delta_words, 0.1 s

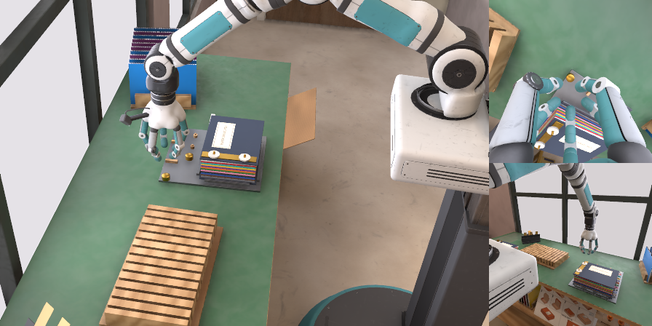R -147 972 1301, 1 100 0, 42 -1 91, 43, tips 0 -34 147, 25 -8 147, 16 23 147, -16 21 147, -25 -8 147. Base. Camera 1076, 4 61 79, 100 -6 0

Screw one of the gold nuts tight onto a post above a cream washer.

R left 2 down 13 ccw 2 tipleft 1 close 8t500507500i499500500m499498500r501499500l501500500 B500500500
